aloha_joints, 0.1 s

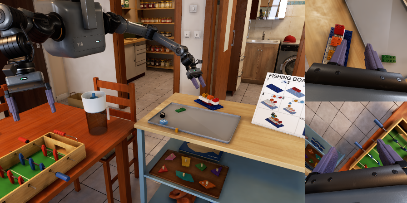R joints 30 115 -38 127 -61 0 -24, 343 -529 308, 28 -13 -95, -62 -78 -8, 94. L joints 44 73 -67 84 -26 11 -115, 576 450 139, 61 -38 -70, -52 -85 0, 44. Torso joints 495. Base. Camera 965 -886 591, -45 81 -38, 88 48 -2
[0.775, 1.271, -1.175, 1.464, -0.452, 0.184, -2.005, 0.47, 0.522, 2.009, -0.668, 2.222, -1.062, -0.003, -0.421, 1.00, 0.495, 0.000, 0.000, 0.000]

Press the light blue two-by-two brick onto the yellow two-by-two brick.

[0.721, 1.308, -1.166, 1.659, -0.390, 0.037, -1.925, 0.47, 0.522, 2.008, -0.667, 2.222, -1.063, -0.004, -0.420, 1.00, 0.495, 0.000, 0.000, 0.000]
